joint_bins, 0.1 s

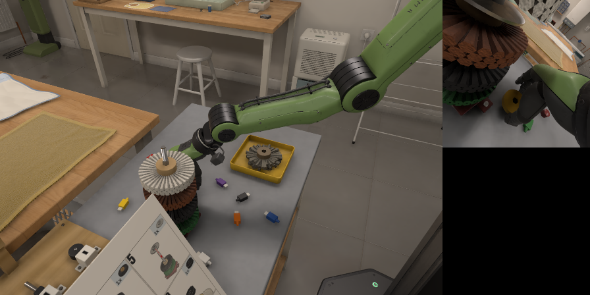R joints 21 13 58 -43 19, 597 -308 26, 3 -1 -100, 94 -34 3, 64, tips 15 10 125, 23 102 126, 6 76 126, -10 40 66. Torso joints 852. Camera 604 251 594, -15 -76 -63, -98 21 -1

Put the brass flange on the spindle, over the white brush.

128 128 128 128 128 159 128 128 128 129 126 128 128 124 127 128 128 128 128
